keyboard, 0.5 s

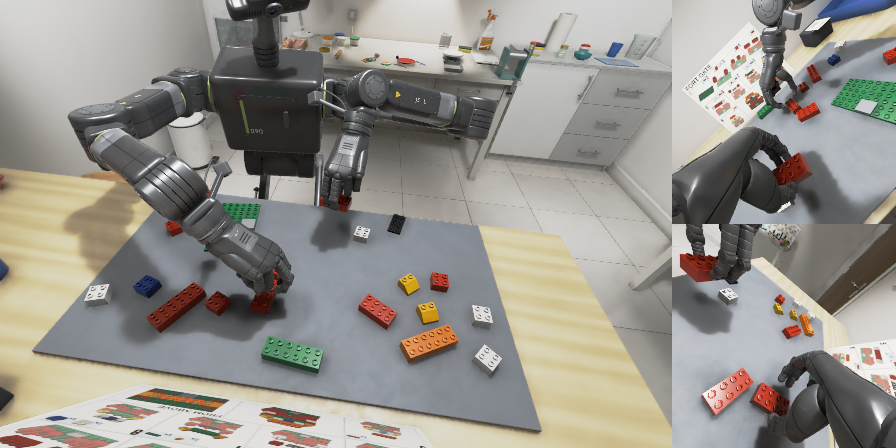R -107 465 348, 0 100 0, 98 0 -20, 44, tips 15 17 124, 23 76 125, 7 76 125, -10 40 66, -22 39 60. L 22 416 539, 0 100 0, 33 0 94, 27, tips 15 -27 124, 24 -68 125, 6 -69 125, -10 -43 56, -22 -42 51. Base. Camera 525, 4 68 74, 100 -5 0

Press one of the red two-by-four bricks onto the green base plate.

R> f1 s2 L> a92 f4 w25 q8 x15
